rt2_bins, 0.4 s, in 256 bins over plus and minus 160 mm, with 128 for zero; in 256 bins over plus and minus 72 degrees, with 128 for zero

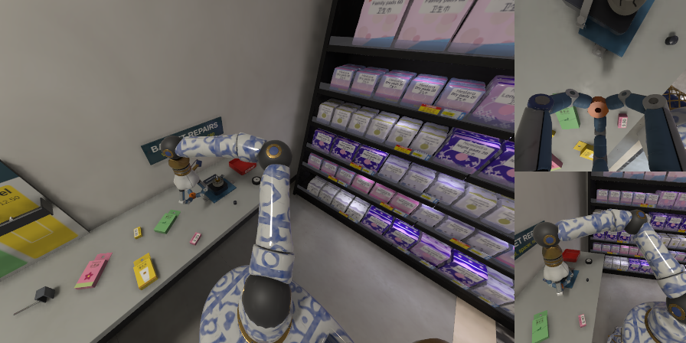R 518 -52 94, 1 -2 -100, -100 5 -1, 21, tips 0 -21 132, 14 8 132, -15 9 132. Base. Camera -1 91 650, 53 -53 -66, -71 -71 0

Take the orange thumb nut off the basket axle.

0 127 137 77 128 128 128 245 128 128 128 128 128 128 128 128 128 128 128 128
